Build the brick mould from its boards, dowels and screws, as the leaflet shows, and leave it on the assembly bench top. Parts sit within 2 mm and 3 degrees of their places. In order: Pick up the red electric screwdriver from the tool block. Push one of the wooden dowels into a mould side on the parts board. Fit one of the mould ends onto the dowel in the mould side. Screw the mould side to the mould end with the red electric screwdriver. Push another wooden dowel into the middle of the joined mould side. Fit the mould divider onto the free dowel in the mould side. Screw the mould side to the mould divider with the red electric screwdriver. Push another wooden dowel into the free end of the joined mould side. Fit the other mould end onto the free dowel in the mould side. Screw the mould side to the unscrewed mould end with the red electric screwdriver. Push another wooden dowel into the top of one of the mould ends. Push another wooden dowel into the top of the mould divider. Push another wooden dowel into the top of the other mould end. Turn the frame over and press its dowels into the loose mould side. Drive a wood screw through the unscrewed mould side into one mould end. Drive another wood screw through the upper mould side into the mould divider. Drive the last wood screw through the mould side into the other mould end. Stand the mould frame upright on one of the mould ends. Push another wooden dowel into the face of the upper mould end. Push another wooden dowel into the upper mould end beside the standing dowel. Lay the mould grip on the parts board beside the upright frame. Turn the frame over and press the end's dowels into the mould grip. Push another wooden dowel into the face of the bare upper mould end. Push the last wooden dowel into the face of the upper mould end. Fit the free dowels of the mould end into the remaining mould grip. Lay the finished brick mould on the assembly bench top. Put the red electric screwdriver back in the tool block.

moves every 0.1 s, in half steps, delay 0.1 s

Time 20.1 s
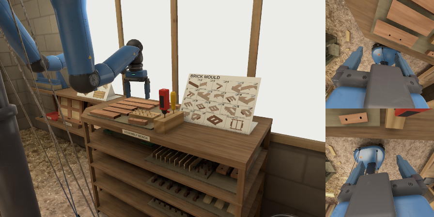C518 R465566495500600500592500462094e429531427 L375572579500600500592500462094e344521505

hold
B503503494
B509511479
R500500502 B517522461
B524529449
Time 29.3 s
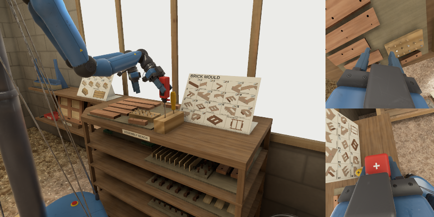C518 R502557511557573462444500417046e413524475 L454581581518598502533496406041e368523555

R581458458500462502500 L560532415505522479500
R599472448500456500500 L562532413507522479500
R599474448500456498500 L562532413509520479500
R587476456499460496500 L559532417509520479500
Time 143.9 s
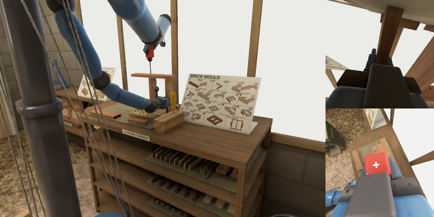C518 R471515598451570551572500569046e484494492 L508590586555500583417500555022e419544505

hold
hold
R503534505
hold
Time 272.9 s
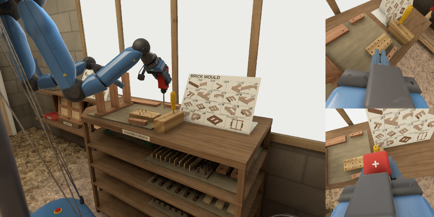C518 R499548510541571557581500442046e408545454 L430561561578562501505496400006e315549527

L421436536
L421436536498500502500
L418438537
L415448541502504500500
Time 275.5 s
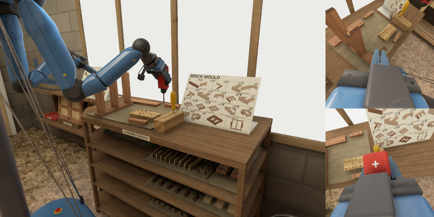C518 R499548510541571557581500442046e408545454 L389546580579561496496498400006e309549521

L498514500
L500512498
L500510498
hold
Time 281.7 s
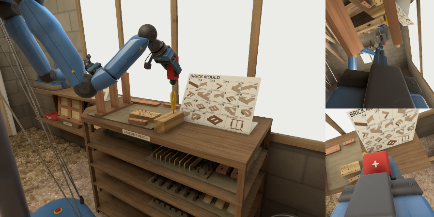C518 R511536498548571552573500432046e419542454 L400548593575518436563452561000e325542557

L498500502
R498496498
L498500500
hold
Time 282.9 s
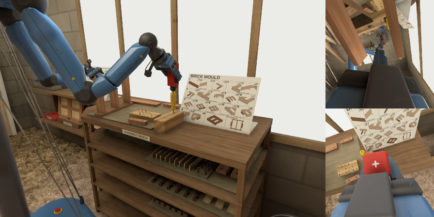C518 R511547498548571552573500432046e418551454 L399559594575519436563452560000e324551557

R498538500e500540500 L498540500e500540500
R498534500e500540500 L498538500e500540500
R500536500e502540500 L498538500e500540500
R500536500e502540500 L500536500e500540500
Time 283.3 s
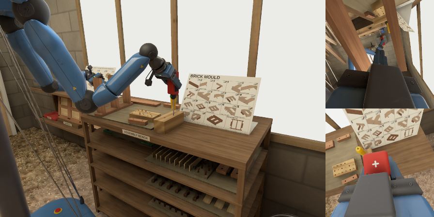C518 R511556498548571552573500432046e418560454 L399568594575519436563452560000e324560557

R498536500e500540500 L500538500e500540500
R498536498e500540500 L500538500e500540500
R498538498e500540500 L498540500e500540500
R498536500e500540500 L498536500e500540500
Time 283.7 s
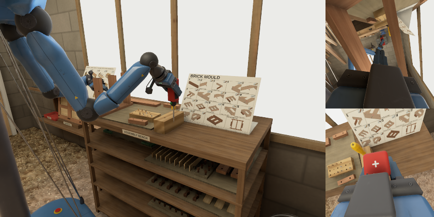C518 R511564498548571552573500432046e418569454 L400576594575519436563452560000e325569557

R498526500e506538501 L498528500e500540500
R500512500e508526502 L500516500e500530500
hold
hold
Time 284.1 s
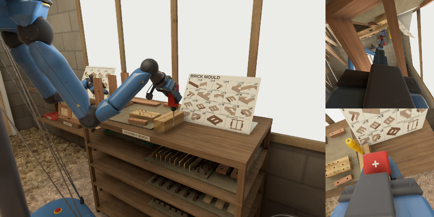C518 R511568498548571552573500432046e420574454 L400581594575519436563452561000e325575557

hold
hold
L498500500
L488506508489496504540
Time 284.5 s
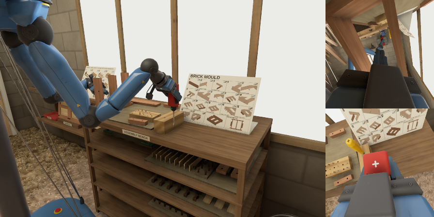C518 R511568498548571552573500432046e419574454 L399581594575519436563452560000e325575557

L471514522469488510540
R498498500 L468520544454482515540
L480520565445478517540
L502516568448482515527
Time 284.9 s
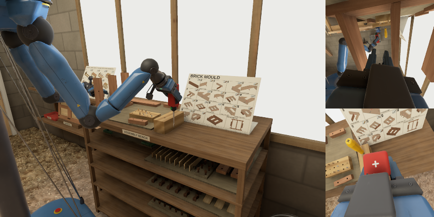C518 R511568498548571552573500432046e419574454 L394584603581507442558480579037e322574561

L523512552459486511500
L526508530476492509500
L514502511491496504500
hold
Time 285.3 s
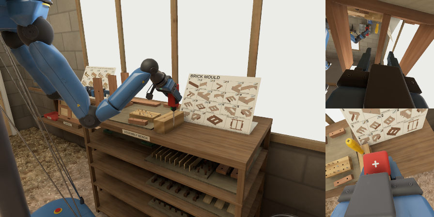C518 R511569499548571552573500432046e419574454 L398586611585500447553501585050e324570567

hold
L498500500
hold
hold
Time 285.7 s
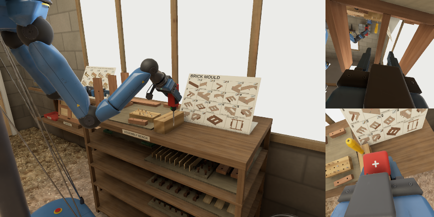C518 R511568498548571552573500432046e419574454 L398586611585500447553501585050e324570567

hold
hold
hold
L515496487
L534494477500498498500
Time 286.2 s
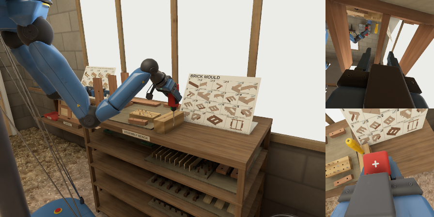C518 R511568498548571552573500432046e419574454 L399586610585500447553501585050e325571566

L543494471
L546498469
L547498471
L543500472
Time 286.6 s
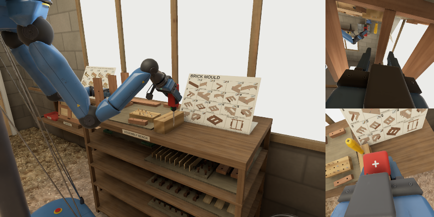C518 R511569498548571552573500432046e419574454 L410585603585500448552500585050e327572562

L524500483
hold
L500498500
L498498500500500500460
L498500500500500500460
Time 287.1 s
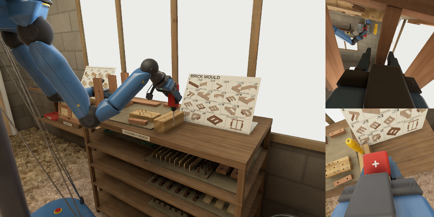C518 R511569498548571552573500432046e419574454 L413585601585500448552500585050e328573561

L500500500500500500460
L500500500500500500460
L498498500500500500470
hold
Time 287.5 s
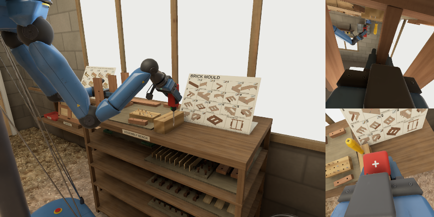C518 R511569498548571552573500432046e419574454 L413585601585500448552500585022e328573561

hold
hold
hold
hold
hold
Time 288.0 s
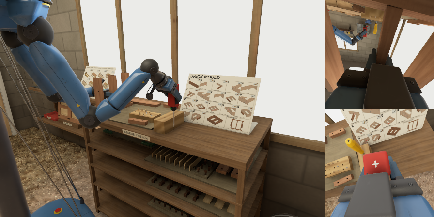C518 R511569498548571552573500432046e419574454 L413585601585500448552500585022e328573561

hold
L503472505510496494500
L510444510519488488500
L520424521535480481500
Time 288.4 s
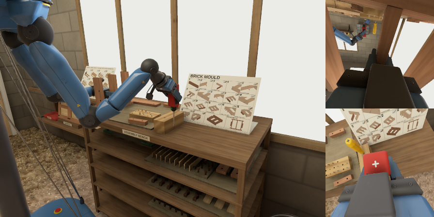C518 R511569499548571552573500432046e419574454 L415580603588500452548492587022e328574559

L525422524546476477500
L527432524548476478500
L526446522545476481500
L524458522542478485500
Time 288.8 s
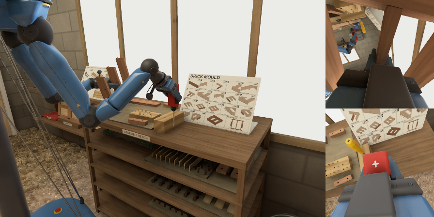C518 R511569498548571552573500432046e419574454 L421567608595500469527455585022e327575556

L522466523542478487500
L520474523543478489500
L520478521545478491500
L522482521546478494500
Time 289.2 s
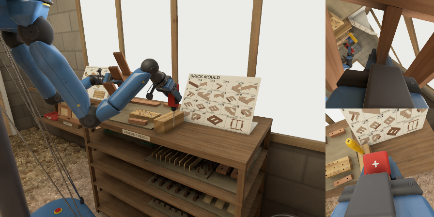C518 R511569499548571552573500432046e419574454 L426562613599500486509427567022e328576554

L522486523546476496500
L522488523546476498500
L522490523547476500500
L522490523549476502500
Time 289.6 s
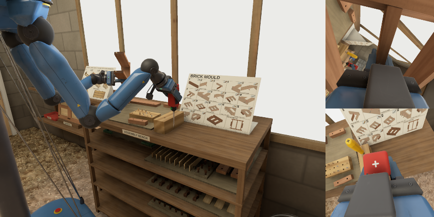C518 R511569499548571552573500432046e419574454 L431560619600500505498407537022e328576551

L520490523548476504500
L520490523548478506500
L520490523545478508500
L520490523545478510500
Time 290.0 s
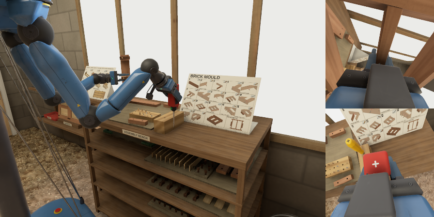C518 R511569499548571552573500432046e419574454 L436559625597500522500400501022e330576550

L518490520543478511500
L518490520542478513500
L518490520544478516500
L518490522545476520500
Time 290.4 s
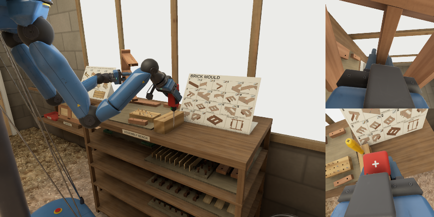C518 R511569499548571552573500432046e419574454 L441558630592500539513406469022e333575550

L518490522542476522500
L520488523542476522500
L520488523542476523500
L518492522539478527500
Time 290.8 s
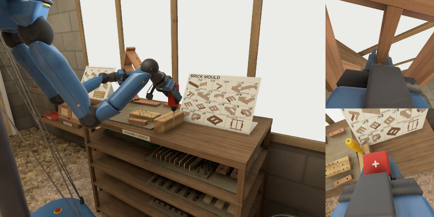C518 R511569499548571552573500432046e419574454 L445557635583500556537425445022e338574550

L516494520537478527500
L517502518535478526500
L515506518533480528500
L515512518530480529500
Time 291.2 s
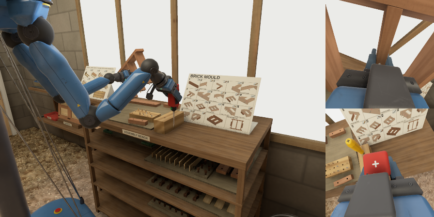C518 R511569499548571552573500432046e419574454 L449558640573500569561452436022e344571551

L514514519529480529500
L517522518528480533500
L516530520529478535500
L513538517528478533500
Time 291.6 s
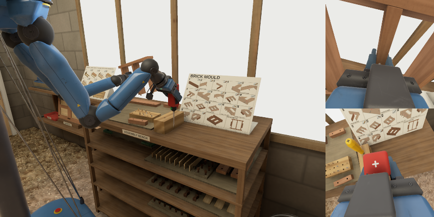C518 R511569499548571552573500432046e419574454 L453564645560501580579484441022e351567553

L508540510519486525500
L505536505509492514500
L500518502
hold
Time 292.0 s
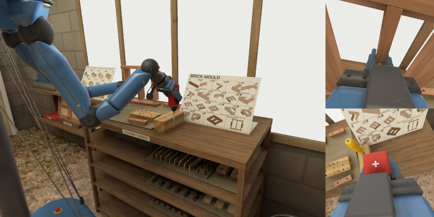C518 R511569499548571552573500432046e419574454 L455573647554501584584500446022e356565554

hold
L498492500502500500500
hold
hold
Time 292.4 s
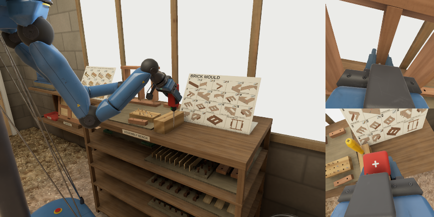C518 R511569499548571552573500432046e419574454 L455573647554500584584500446022e356564554

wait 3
L497492497
L495490495
hold
hold
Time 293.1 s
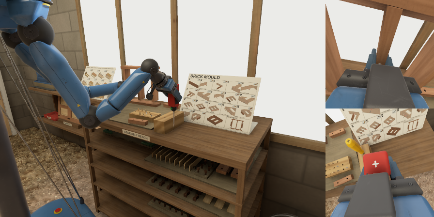C518 R511569499548571552573500432046e419574454 L454572647554500584584500446022e355565554

hold
L499498496500502500500
L497502493500504498500
L495502493
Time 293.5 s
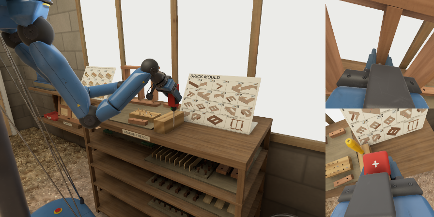C518 R511569499548571552573500432046e419574454 L454573646555500583583500445022e355565554

hold
hold
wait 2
L500496500
L500500500502502502500
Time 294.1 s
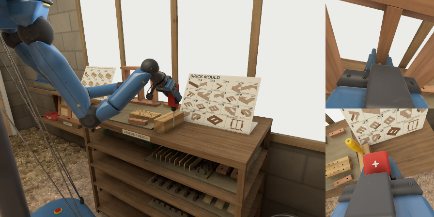C518 R511569499548571552573500432046e419574454 L454573646555500583583499445022e355565554

L498504498
L497508497500500500500
L496508499
L498510498
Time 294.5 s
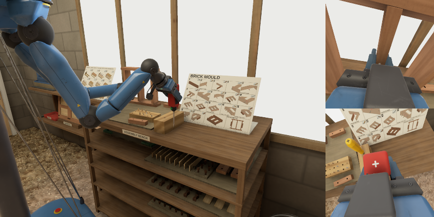C518 R511569499548571552573500432046e419574454 L454575646556500583583500444022e355565554

L498516498
L498520500
L498520500
hold
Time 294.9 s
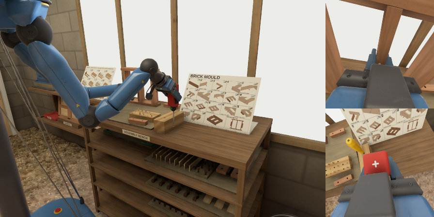C518 R510568498548571552573500432046e419574454 L454576646556500583583500444022e356564554

hold
L498508500
L498502500500500500528
L498500498
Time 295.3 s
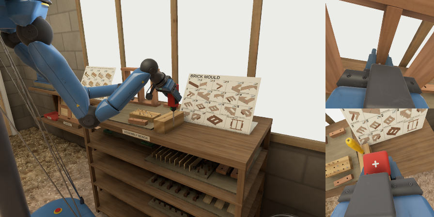C518 R511569498548571552573500432046e419574454 L455576646556501583583500444022e355565554

hold
hold
hold
hold
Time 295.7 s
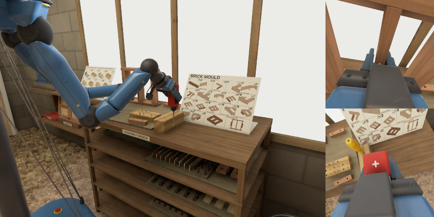C518 R511569498548571552573500432046e419574454 L455576646556500583583500444048e355565554

hold
hold
L495498497
L481498475
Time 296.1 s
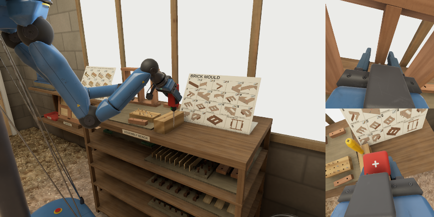C518 R511569498548571552573500432046e419574454 L454576645556500583583500444050e355565554

L467498452
L458494438500500502500
L456486437497500503462
L469472454490500506500
